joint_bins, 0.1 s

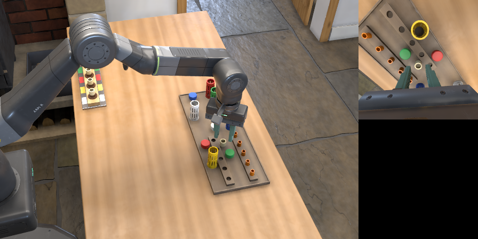R joints -1 61 43 0 76 -54, 750 -58 58, 0 0 -100, -81 59 0, 33. Torso joints 448. Base. Camera 359 -895 1040, 20 68 -71, 96 -28 0

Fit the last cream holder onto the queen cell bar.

128 129 131 128 124 128 76 128 128 128 128
